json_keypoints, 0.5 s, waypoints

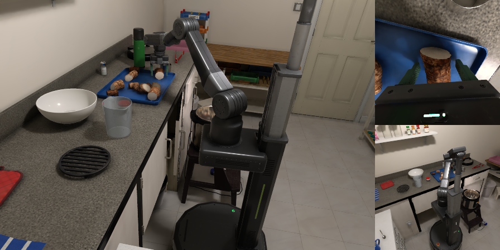R 489 -548 1015, 0 1 -100, -97 -26 0, 83. Base. Camera 154 1137 1640, 7 -86 -50, -99 -11 6
{"arm": {"points": [488.5, -548.3, 1135.0, 538.3, -534.2, 1015.2, 439.3, -560.9, 1014.8]}, "base": [0.0, 0.0, 0.000]}

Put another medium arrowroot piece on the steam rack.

{"arm": {"points": [488.3, -546.9, 1135.2, 534.4, -534.7, 1015.2, 442.6, -559.3, 1015.1]}}
